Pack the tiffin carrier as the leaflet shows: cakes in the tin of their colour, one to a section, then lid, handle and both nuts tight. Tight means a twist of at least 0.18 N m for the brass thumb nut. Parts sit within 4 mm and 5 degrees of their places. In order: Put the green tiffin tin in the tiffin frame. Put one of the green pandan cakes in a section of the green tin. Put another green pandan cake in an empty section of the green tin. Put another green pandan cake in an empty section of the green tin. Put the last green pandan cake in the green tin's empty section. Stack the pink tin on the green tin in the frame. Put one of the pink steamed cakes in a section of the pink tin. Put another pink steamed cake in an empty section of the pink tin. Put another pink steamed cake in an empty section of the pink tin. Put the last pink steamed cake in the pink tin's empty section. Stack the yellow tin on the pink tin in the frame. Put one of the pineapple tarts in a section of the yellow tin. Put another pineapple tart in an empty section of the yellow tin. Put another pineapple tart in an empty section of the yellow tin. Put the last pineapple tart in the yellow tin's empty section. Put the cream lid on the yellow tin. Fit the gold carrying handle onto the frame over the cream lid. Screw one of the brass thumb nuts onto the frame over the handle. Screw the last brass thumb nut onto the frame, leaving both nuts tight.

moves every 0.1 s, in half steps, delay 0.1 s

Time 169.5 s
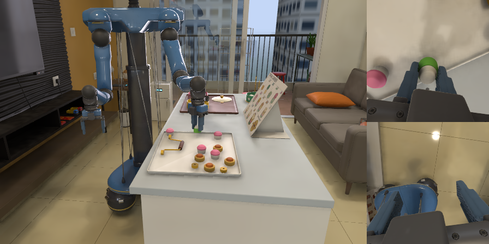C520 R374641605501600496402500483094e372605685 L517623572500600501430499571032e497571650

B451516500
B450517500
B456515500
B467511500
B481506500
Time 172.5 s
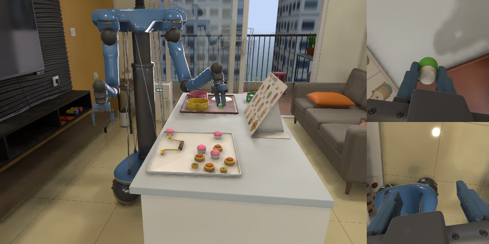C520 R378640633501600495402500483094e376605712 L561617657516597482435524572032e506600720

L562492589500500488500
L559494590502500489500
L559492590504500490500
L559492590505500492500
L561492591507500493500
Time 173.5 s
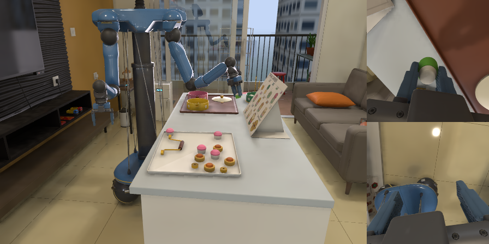C520 R378640633501600495402500483094e376605712 L597614705526596491439524576032e518599733

L572494577510500511500
L576492575510500511500
L578492571507502512500
L580492568507502512500
L582492564505502510500
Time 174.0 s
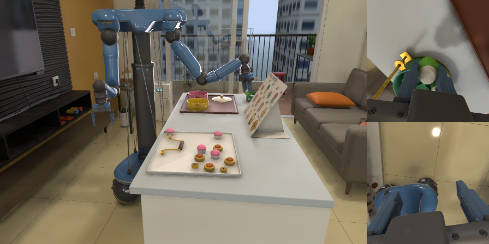C520 R379640633501600495402500483094e376605712 L619612725515599498438511578032e538587737

L583492563504502512500
L583492563502502511500
L578496557501502510500
L564504548502500508500
L538514529502500508500
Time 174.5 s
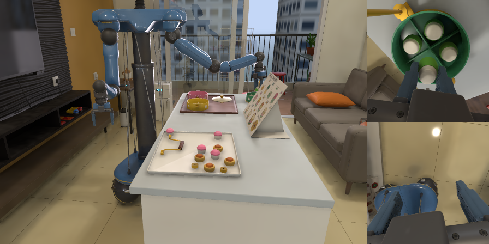C520 R379639633501600495402500483094e376605712 L640612741503600500439502579032e559564743

L515520510501502506500
L504514500
L501504498500500500500
hold
hold
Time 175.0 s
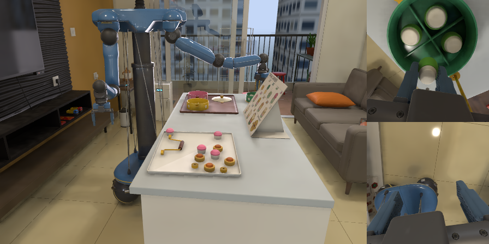C520 R378640633501600495402500483094e376605712 L642615742500600500439500580032e562559744

L500508500
L500518500
L498530499
L500538500
L500542500
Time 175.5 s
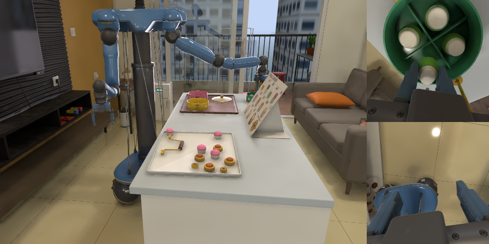C520 R379640633501600495402500483094e376605712 L642621742500600500439500580032e562559744

L500538500
L500528500
L500514500501500498516
L500504500
L500502500500500500500
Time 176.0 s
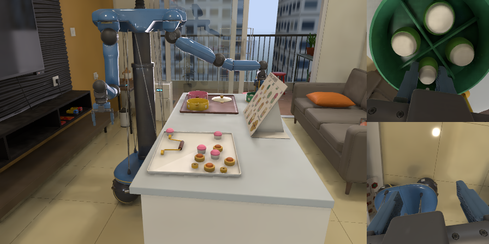C520 R379640633501600495402500483094e376605712 L642628742500600501439500580032e562558744

L500500500
hold
hold
hold
hold
L499490502
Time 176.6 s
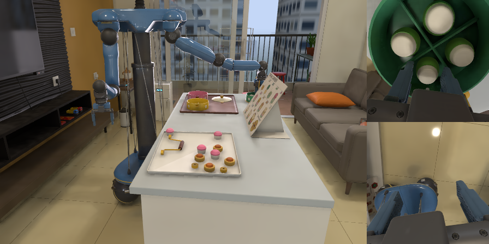C520 R379640633501600495402500483094e376605712 L642628742500600501439500580048e563558744

L499476502
L500456500
L500438500
L500430500
L500434500
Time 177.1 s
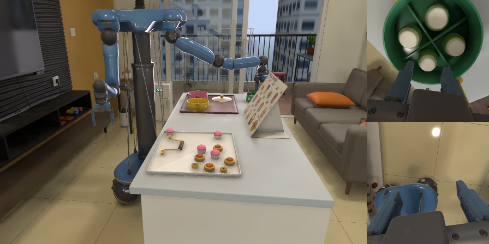C520 R379640633501600495402500483094e376605712 L642615742501600501439500580048e562559744

L500450500
L500470500500492500500
L499486502500456500500
L499496502500416500500
L500500500499398502500
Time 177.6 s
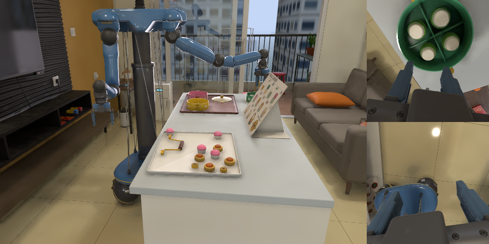C520 R379640633501600495402500483094e376605712 L642607742501600501417500555048e562559744

L500500500498396499500
L500498500500396500500
L498500499500394500500
L500498500500394500500
L499500502500396500500
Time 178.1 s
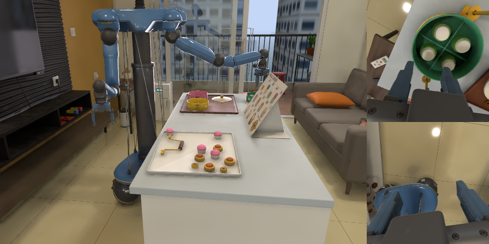C520 R379640633501600495402500483094e376605712 L642607742500600501408500460048e563558744

L500500500498396499500
L500500500498394499500
L500498500500394500500
L500498500500396500500
L500500500500396500500
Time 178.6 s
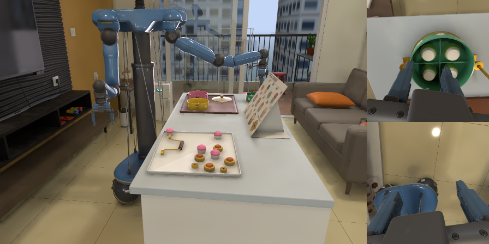C520 R379640633501600495402500483094e376605712 L642607742500600501484501401048e563558744

L499500502500394500500
L500500500500394500500
L500500500498394499500
L500498500498396499500
L499498502500396500500
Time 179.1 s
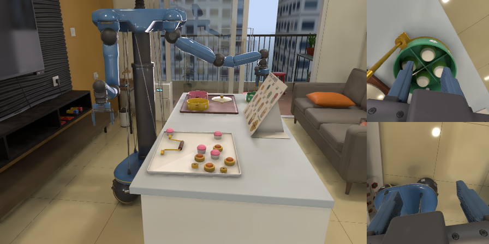C520 R379640633501600495402500483094e376605712 L642607742500600500574500433048e563558744

L500498500500394500500
L498500499500396500500
L500500500500396500500
L500500500500402500500
L500498500500438500500
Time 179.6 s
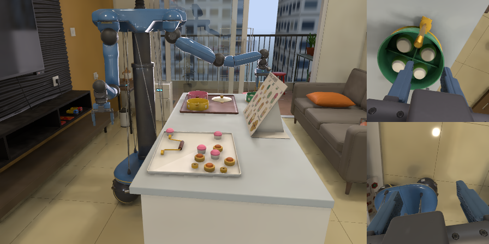C520 R379640633501600495402500483094e376605712 L642607742500600501597500524048e563558744

hold
hold
hold
R500496500 L500496500
R500488500e500488500 L500488500e497492501
R500474500e500474500 L500474500e497478501
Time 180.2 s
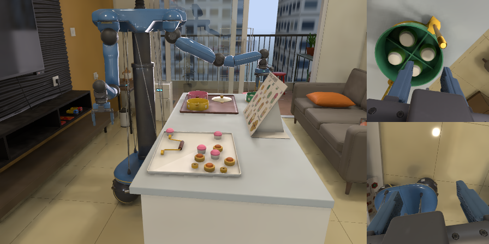C520 R379639633501600495402500483094e376605712 L642607742500600501594500533048e563557744

R500462500e500464500 L499462502e497466501
R499454502e499460497 L499452502e500462500
R499452502e499460497 L500452500e500462500
R500458500e501462498 L500458500e500464500
R501464498e500462500 L500464500e498464499
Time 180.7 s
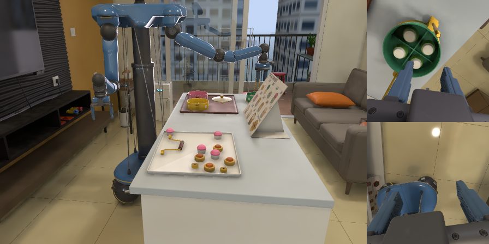C520 R378628634501600495402500483094e376595712 L642595742500600500594500533048e563547744

R500464500e500460500 L500464500e497464501
R500460500e500460500 L500462500e500462500
R499462502e500460500 L500462500e500462500
R498462499e500460500 L500460500e500462500
R498462499e500460500 L500460500e497464501
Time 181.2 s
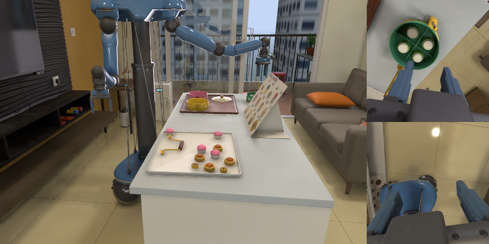C520 R379617633501600495402500483094e376584712 L642585742500600500594500533048e563536744

R500462500e500460500 L500462500e497464501
R500462500e500460500 L500462500e499464502
R500462500e500462500 L500462500e499464502
R500462500e500462500 L500462500e500464500
R500464500e499462502 L500464500e497464501
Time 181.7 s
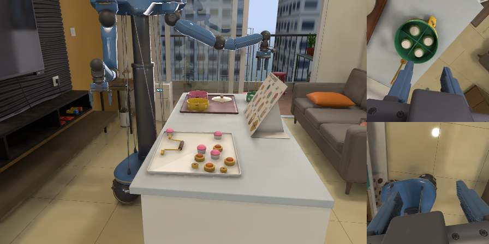C520 R379607633501600495402500483094e376573711 L642574742500600500594500533048e563526744

R500472500e500462504 L500472500e497466501
R499486502e500474504 L499486502e497478501
hold
hold
hold
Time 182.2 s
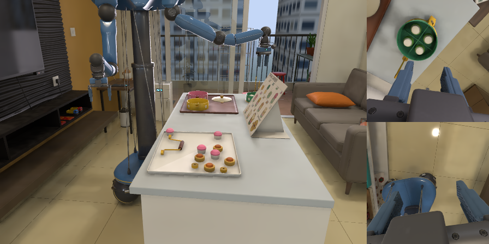C520 R378602633501600495402500483094e376568712 L642570742500600500594500533048e563521744

hold
B501499500
L500498500 B506492500
B514481500
L496496495501500498500 B523471500
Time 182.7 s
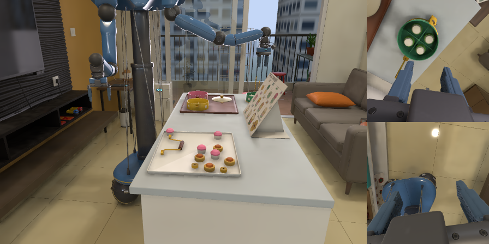C520 R376601631500600495402499483094e373568709 L640571740499600500594501533048e560520740

L490490489 B527465500
B528464500
B524469500
B517479501
hold
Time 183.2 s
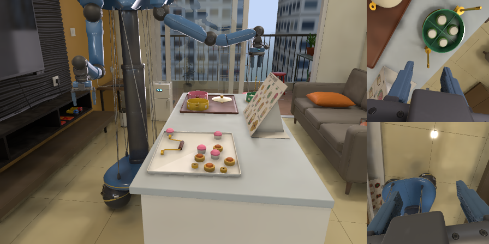C520 R360603612502600496402501483094e359568693 L623568721501600501594499533048e545521724

hold
hold
hold
hold
hold
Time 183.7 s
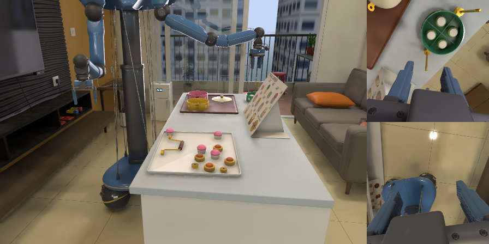C520 R362602615501600495402500482094e359568693 L626570724500600500594500533048e545521725

hold
hold
hold
hold
L491506504500496500497
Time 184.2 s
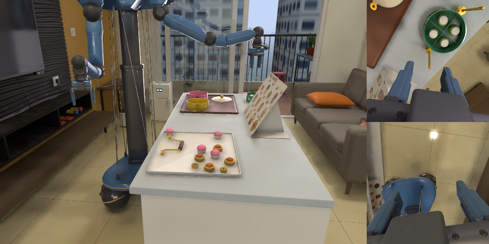C520 R361602614501600495402500482094e359568693 L625570723500600501594500533048e545521725

L475508503500492500500
L451518509501484498500
L433526516499478497500
L420538525499472497497
L413542528499470497500
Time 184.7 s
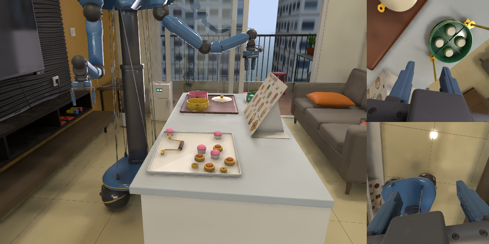C520 R361602614501600495402500482094e359568693 L611576727503600501587497548042e533539727

L409544527499468494497
L407544526498468492500
L407544523498468492497
L408542524499468494500
L407544526499468497497
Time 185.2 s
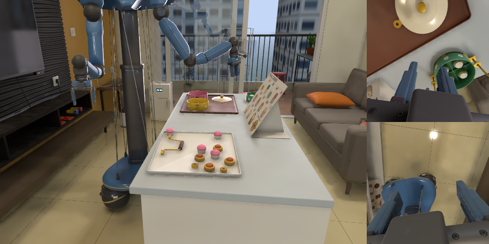C520 R361602614501600495402500482094e359568693 L586588735510600501569493572036e507559730

L407544526498468499500
L406544528498468503497
L407544526497468508500
L406542525496468510497
L404542524496468510500
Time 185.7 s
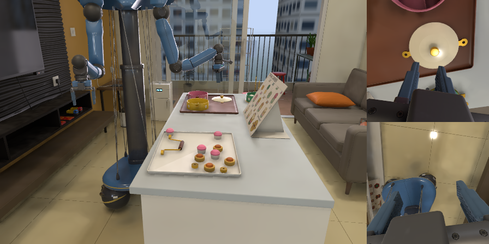C520 R361602614501600495402500482094e359568693 L560600743506600501544496590027e482568730

L406542525499468509500
L407542526500468507500
L414538523500472504500
L426534519498476503500
L449524513499482502497
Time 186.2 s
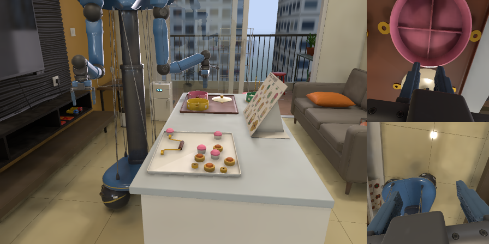C520 R361602614501600495402500482094e359568693 L537610749501600500517500599027e462569726

L469514508501488503500
L487506506
hold
hold
L500500500
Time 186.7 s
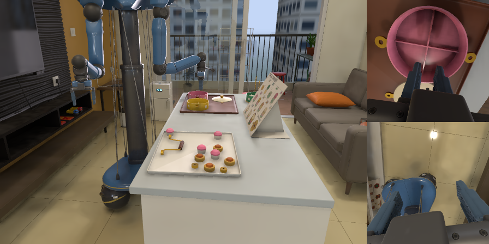C520 R361602614501600495402500482094e359568693 L533612751500600500512500599024e459569725

hold
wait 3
L499500497
hold
hold
hold
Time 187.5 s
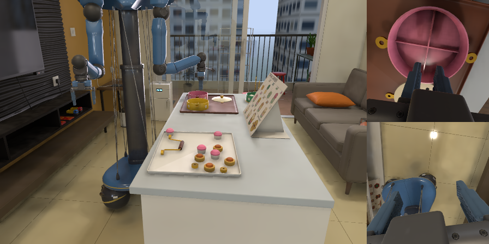C520 R361602614501600495402500482094e359568693 L532613750500600500512500599024e458569725

L498510499
L497522498
L495536497
L497550498
L498556499
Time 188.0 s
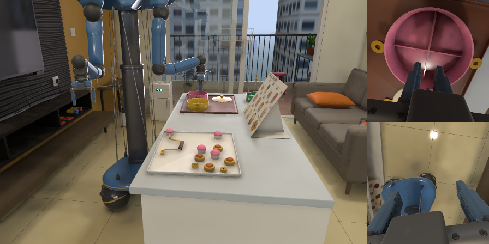C520 R361602614501600495402500482094e359568693 L532620750499600500512500599024e457569724

L500554500501500498476
L500540500
L500526500
L500512500
L499504502
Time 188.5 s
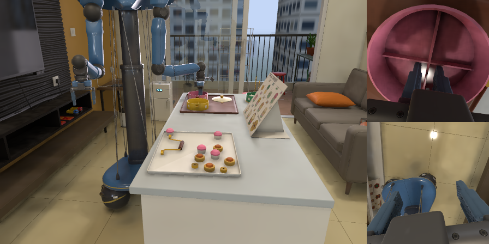C520 R361602614501600495402500482094e359568693 L532630750500600501512499599008e456569724

hold
hold
L500500500
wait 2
L503488499
L506476499500502500500
L515474495500512500500
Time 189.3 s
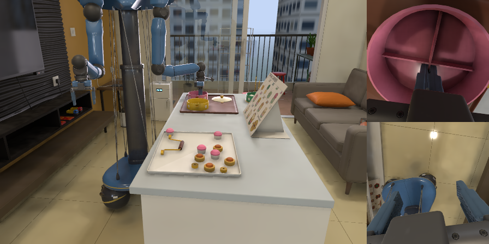C520 R361602614501600495402500482094e359568693 L532629750500600501512499599002e456569724

L521478492499522502500
L530480491500530500500
L533480490498534499500
L535480489498534499500
L536480488499534502500
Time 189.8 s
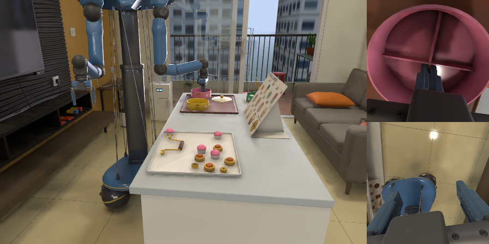C520 R361602614501600495402500482094e359568693 L539623747500600500536500593002e463569726

L536478488500534500500
L535478489500532500500
L534480488500532500500
L535480489500534500500
L535478489500534500500
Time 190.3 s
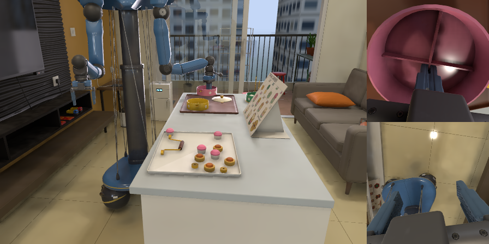C520 R361602614501600495402500482094e359568693 L549618744500600500564500577002e472569728

L535478489500534500500
L535478489500534500500
L534480488500534500500
L534480488500532500500
L535478489500532500500
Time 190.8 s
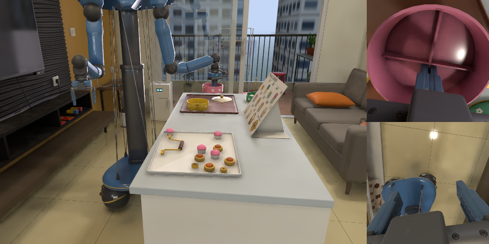C520 R361602614501600495402500482094e359568693 L558613740500600500585500552002e482568729

L535478489500534500500
L535480489500534500500
L535480489500534500500
L535478489498534499500
L535478489498534499500
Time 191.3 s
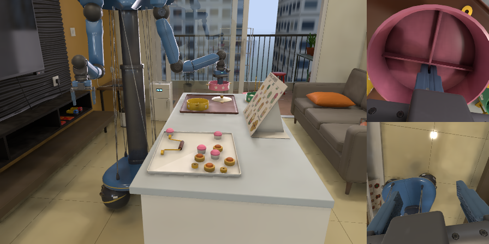C520 R361602614501600495402500482094e359568693 L568607737500600500598500522002e492565729

L534478488500534500500
L535478487500534500500
L536478488500532500500
L535478489500532500500
L535478489501534498500
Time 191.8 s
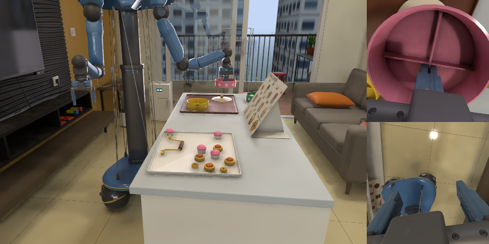C520 R361602614501600495402500482094e359568693 L578602734500600500600500490002e502561729

L535478489501534498500
L535478489500534500500
L534478488500534500500
L534480488500534500500
L535480489500532500500
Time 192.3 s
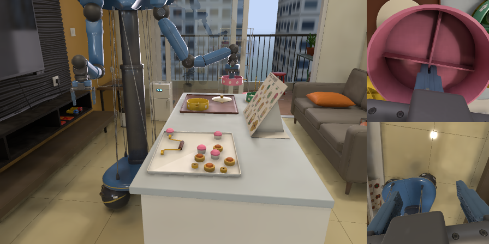C520 R361602614501600495402500482094e359568693 L588597730500600500591500458002e511557728

L535478489500532500500
L535478489499534497500
L535478489499534497500
L534478488500534500500
L535476489500534500500
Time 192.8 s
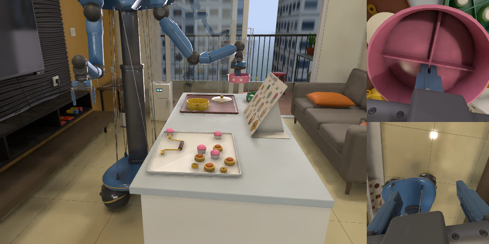C520 R361602614501600495402500482094e359568693 L598591727500600499573500432002e521550727

L535478489501534498500
L535478489501534498500
L534478488500532500500
L534478488500532500500
L535478489498534499500
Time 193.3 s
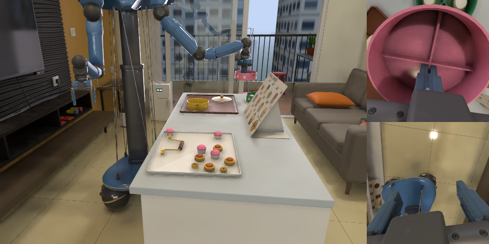C520 R361602614501600495402500482094e359568693 L607586723499600500547500412002e530542725

L535478489498534499500
L535478489501534498500
L534478488501532498500
L531480489500532500500
L527484491500532500500
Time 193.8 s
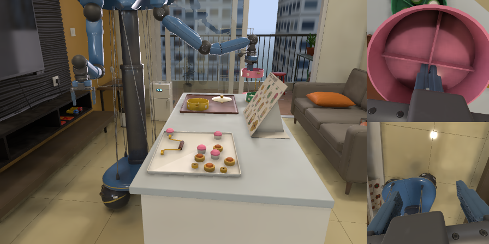C520 R361602614501600495402500482094e359568693 L617581720499600500517500401002e539531724

L523492493499532497500
L520500494499528497500
L512508496500524500500
L506512499500520500500
L502510501
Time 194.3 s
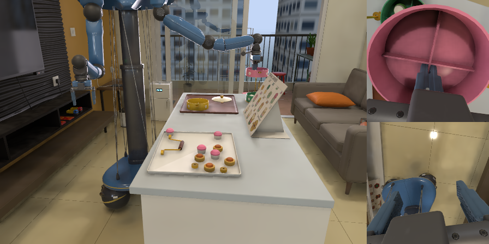C520 R361602614501600495402500482094e359568693 L622581718499600500490499401002e543525723

hold
hold
L498498499500502500500
L498498499
hold
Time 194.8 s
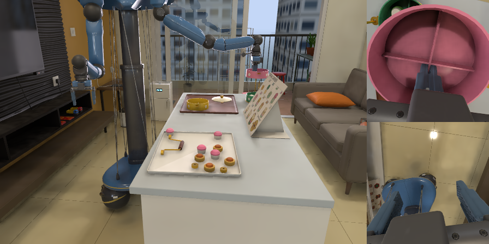C520 R361602614501600495402500482094e359568693 L622582718499600499486499401002e543525723

hold
hold
B499502500
B495507500
B489516499
B484523499
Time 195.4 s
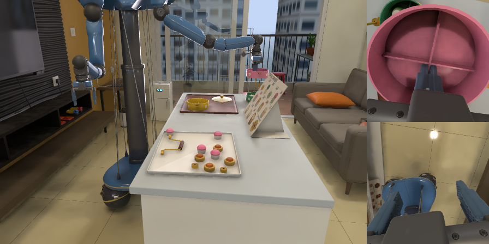C520 R363603616501600496402501483094e362568695 L624582720500600500486500401002e545525725

B481528500
B480529501
B481528500
B485522499
B490515499
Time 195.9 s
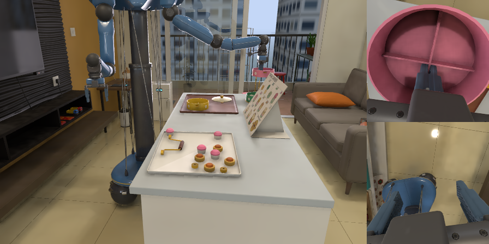C520 R377601630501600495402500483094e374568708 L639583734499600499486499401002e558525738

B495507500
hold
hold
hold
hold
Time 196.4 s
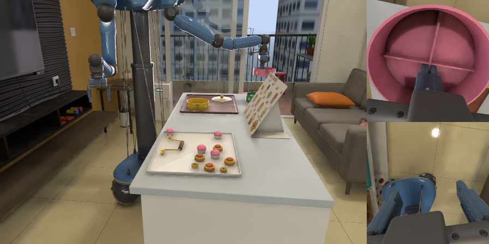C520 R378602630501600495402500483094e376568709 L639582734500600500486500401002e560525739

hold
L502510504
L502520504
L502534501
L500546500
